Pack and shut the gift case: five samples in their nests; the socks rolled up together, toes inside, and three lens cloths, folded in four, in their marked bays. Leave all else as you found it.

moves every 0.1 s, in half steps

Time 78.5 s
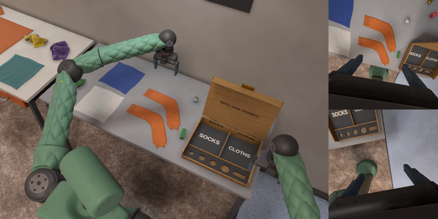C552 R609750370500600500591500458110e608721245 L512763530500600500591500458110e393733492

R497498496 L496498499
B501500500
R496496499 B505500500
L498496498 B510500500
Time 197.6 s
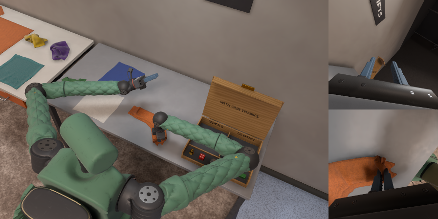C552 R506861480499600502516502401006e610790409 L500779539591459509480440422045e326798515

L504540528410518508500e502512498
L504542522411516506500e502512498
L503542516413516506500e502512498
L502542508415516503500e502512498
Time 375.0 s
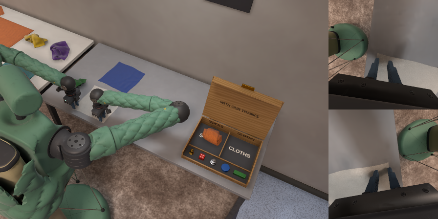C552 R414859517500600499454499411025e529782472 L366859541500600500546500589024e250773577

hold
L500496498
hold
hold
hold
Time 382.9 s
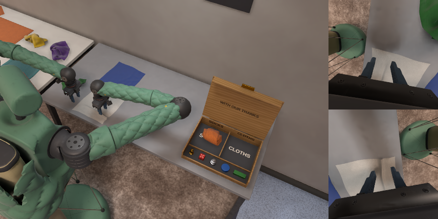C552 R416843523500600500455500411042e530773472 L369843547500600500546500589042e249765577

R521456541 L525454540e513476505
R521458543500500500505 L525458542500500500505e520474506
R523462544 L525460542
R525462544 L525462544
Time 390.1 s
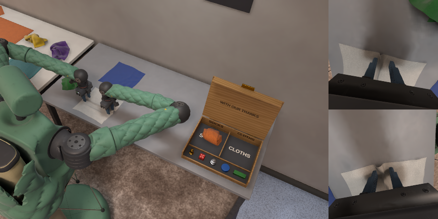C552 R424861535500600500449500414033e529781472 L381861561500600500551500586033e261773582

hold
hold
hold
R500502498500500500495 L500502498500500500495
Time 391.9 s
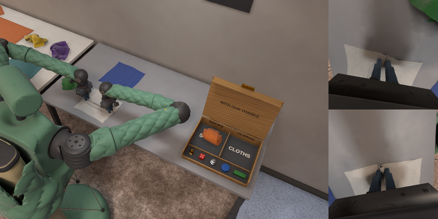C552 R424861535500600500449500414012e529781471 L381861561500600500551500586012e261773582

hold
R502502498500500500497 L500502498500500500497
L500502498500500500505
hold
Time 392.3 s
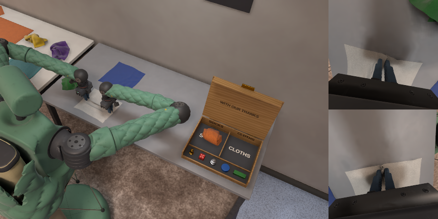C552 R424861535500600500449500414010e530781471 L381861561500600500551500586008e261773582

hold
R502502498500500500497 L500502498500500500505
hold
hold
hold
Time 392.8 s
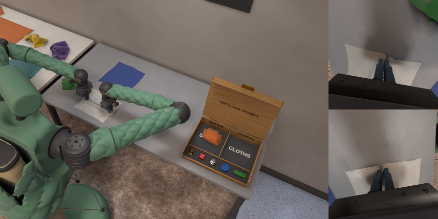C552 R424861535500600500449500414008e530781471 L381861561500600500551500586004e261773582

L498502498500500500490
hold
hold
L500502498
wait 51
R500502498500502500505
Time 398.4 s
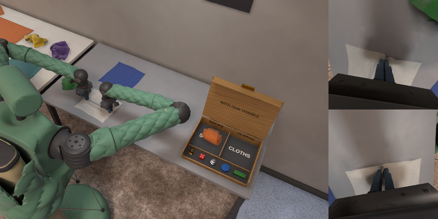C552 R424861535500600500449500414008e530781471 L381861561500600500551500586002e261773582

hold
hold
R502502498
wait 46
R502502498500500500493
R502502498500500500493
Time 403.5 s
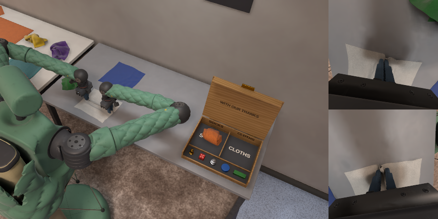C552 R424861535500600500448500414013e530782471 L381861561500600500551500586002e261773582

R502502498500500500493
hold
R502502498500500500495
hold
hold
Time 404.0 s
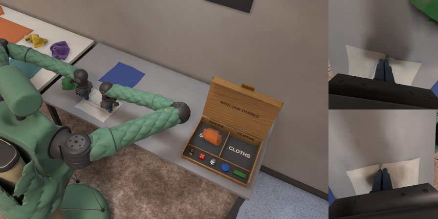C552 R424861535500600500449500414002e530782471 L381861561500600500551500586002e261773582

hold
hold
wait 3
R502494498 L500494498
R502486498 L500484498
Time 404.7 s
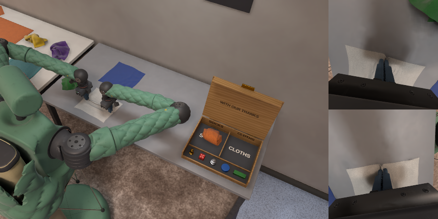C552 R424861535500600500449500414002e530781471 L381861561500600500551500586002e261773582

R500472498 L500472498
R499460496e499478504 L499460496e500480500
R496454493 L496454493e498478500
R496452491 L496452491e498478500
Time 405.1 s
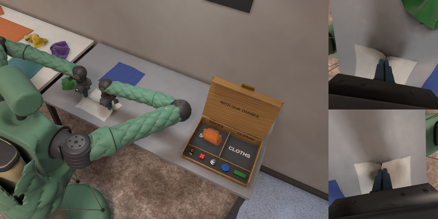C552 R424853535500600500449500414002e530777471 L380853560500600500551500586002e260769581

R494454489 L493454487
R493454487 L493452487
R493454485 L493454485
R492454483 L490454484
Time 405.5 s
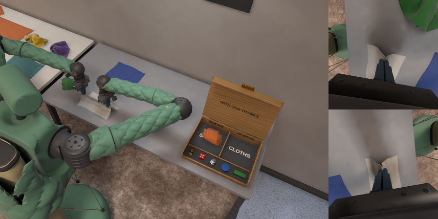C552 R423845533500600500449500414002e531772470 L379845558500600500551500586002e258765581

R490456482 L490454482
R490456482 L490454482
R490456484 L492458481e500480498
R492462483 L493464485
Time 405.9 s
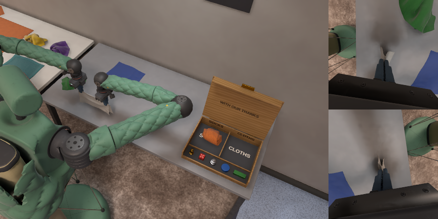C552 R420835529500600500449500414002e531768470 L377835555500600500551500586002e255760580

R493470487 L493470487
R496480491 L496480491
R497490495 L499488494
hold
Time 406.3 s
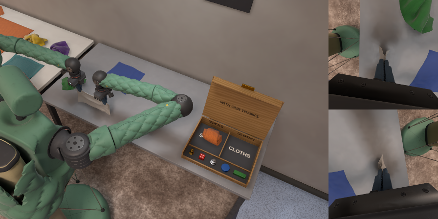C552 R420832528500600500449500414002e531766470 L376832553500600500551500586002e254758579

hold
hold
hold
hold
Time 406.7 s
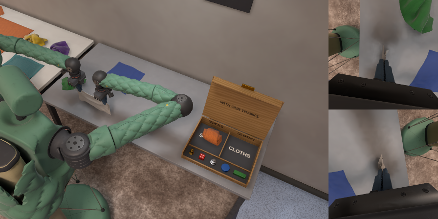C552 R420832528500600500449500414002e531766470 L376832553500600500551500586002e254758579

hold
hold
hold
hold
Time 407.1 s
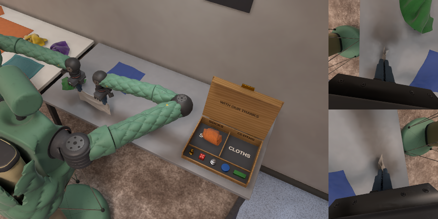C552 R420832528500600500449500414002e531766470 L376832553500600500551500586002e254758579

hold
hold
hold
hold
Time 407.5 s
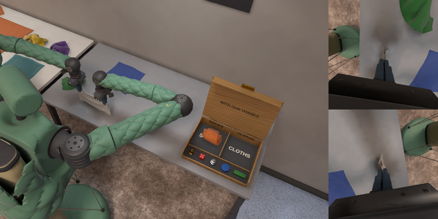C552 R420832528500600500449500414002e531766470 L376832553500600500551500586002e254758579

hold
hold
hold
R502500502498500500500 L502500502498500500500
R506504507496500501500e500500502 L506504507496500503500
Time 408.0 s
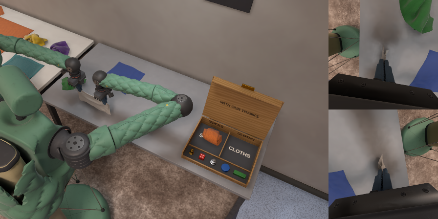C552 R420832528500600500449500414002e531766470 L376832553500600500551500586002e254758579

R509510512493500504500 L509510512493500506500
R511514516489500506500 L511514516489500506500
R514518520488500509500 L514518520487500507500
R515518521488500509500 L515520521488500509500
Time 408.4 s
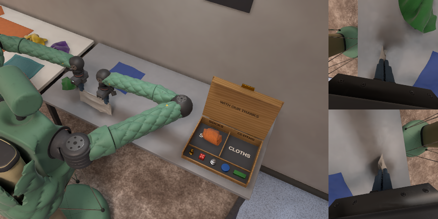C552 R422835532496600492449491415002e531768470 L378835557496600492551509586002e258760581

R515520521488500509500 L515520521488500509500
R515520521488500509500 L515518521488500509500
R515518521488500509500 L515518521487500507500
R515518521487500507500 L515518521487500507500e537514511
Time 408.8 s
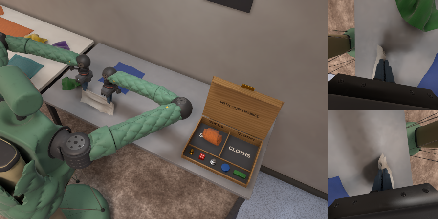C552 R425840537489598483450480416002e531772470 L382840563490598482550520584002e263763583

R513520522485500507500 L513520522488500509500e535516511
R513520522486500509500 L515518521486500509500e541516512
R515518523488500509500 L515520521486500509500
R515520521488500509500 L515518521488500509500
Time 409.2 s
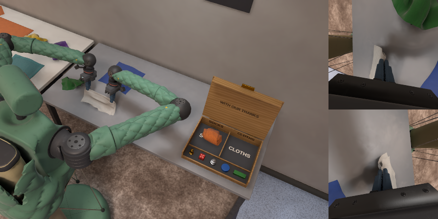C552 R428844541484595474451469418002e529776472 L384844567485595473549531582002e270765584

R515522521487500507500 L513520522488500509500
R515518521485500507500 L515518523487500507500
R513518524485500507500 L515520523487500507500
R513520522488500509500 L515520521488500509500
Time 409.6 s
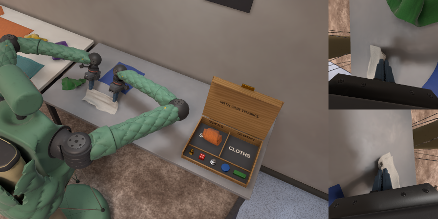C552 R431848546479591464453459422002e527780475 L387848572479591465547541578002e276769586

R515520521488500509500 L513520522486500509500
R515520521488500509500 L515518521486500509500
R515520523485500507500 L515518523487500507500
R513518522487500507500 L515520521487500507500
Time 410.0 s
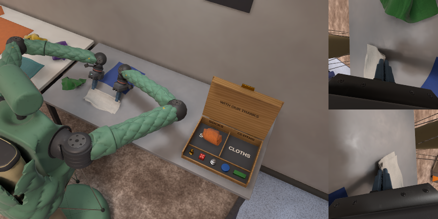C552 R434854552473585455457447427002e525785478 L391854578473585455544553573002e284773587

R512516520487500507500 L510518520488500509500
R511514516489500506500 L511514516489500506500
R509510512493500506500 L509510512493500506500
R506506509495500503500 L506506509495500503500
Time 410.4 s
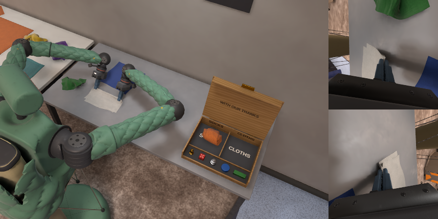C552 R437857556469580448459440432002e522789480 L393857582469580448541561568002e290777588

hold
hold
hold
R500498498
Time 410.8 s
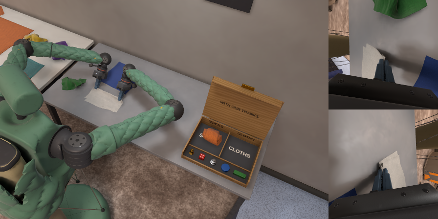C552 R437858556469579447460438432002e522789481 L393858582469579447540562568002e291778588

L500498498
L498498498
hold
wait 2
R500496498500500500513 L500498498500500500513
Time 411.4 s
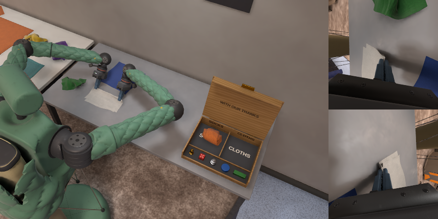C552 R437858556469579447460438432002e522789481 L393858582469579447540562568002e291778588

hold
hold
L500496498
hold
hold
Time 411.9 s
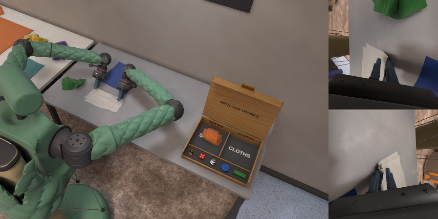C552 R437858557469579447460438432015e522789481 L393858582469579447540562568015e291778588

R500498498500500500505 L500496498500500500505
hold
hold
hold
R500496500 L500496500
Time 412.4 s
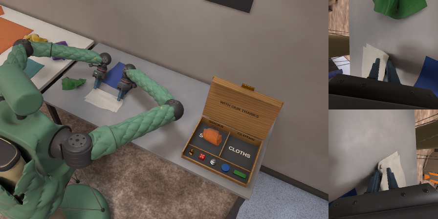C552 R437858557469579447460438433020e522789481 L393858582469579447540562568020e291778588

R503492504 L503494504
R506488509 L506490509
R507486513 L507486513e527498503
R510482516 L510482516
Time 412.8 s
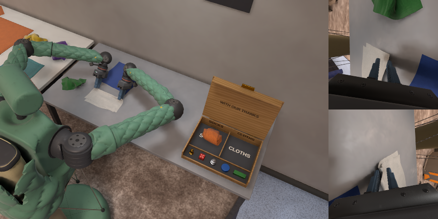C552 R438856558469579447460438433020e521788482 L394856584469579447540562567020e292777588

R513478522 L512478520
R515476525 L515478523
R515476525e486490521 L518474527
R514480520 L514478520
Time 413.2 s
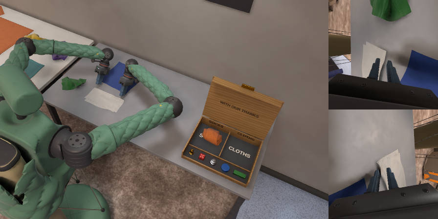C552 R441852564469579447460438433020e520786484 L398852590469579447540562567020e296775588

R506488509 L506488509
hold
hold
hold
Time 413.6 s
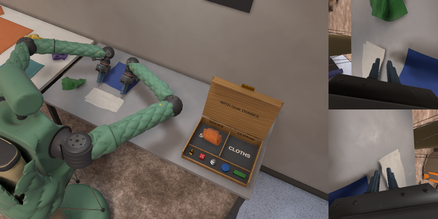C552 R442851565469579447460438433020e520785485 L398851591469579447540562568020e296775588

R498494498502496502500 L499492504504500499500
R495490497507488503504 L500488510505500497504
R489486496509480502500 L502482518509502494500
R487484495511476502503 L503480524511502494503
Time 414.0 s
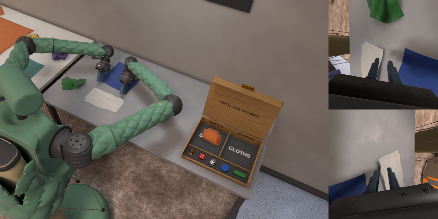C552 R441850565472580447466440428024e520784485 L399849593470581450542559569024e296773588

R482482493513470503500 L502476530513500493500
R484480493515468505503 L503476532512500491500e506486501
R482480493515468505500 L503472532514500491500
R482480493515468503503e487490517 L505472532514500491506
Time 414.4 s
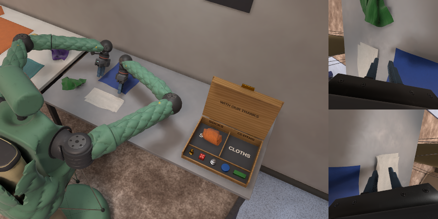C552 R437846564482585451487449415033e519783487 L399844601476588459545548575033e294768588

R483480495515468503500 L505474532515500493500
R483482495515468505500 L505474532515500493500
R482484493513468505500 L505476532514500491500
R483484495513470503506 L506476529514500491506
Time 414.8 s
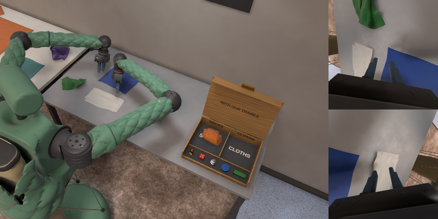C552 R434843563490590457510458410039e518780488 L400839608481593468548537579039e292764588

R481486496515468503500 L506476529514502491500
R478488494515468505500 L506476529514502491500
R478488494515468505500 L506478529513500493500
R478490494515468505503 L510480527511500494503
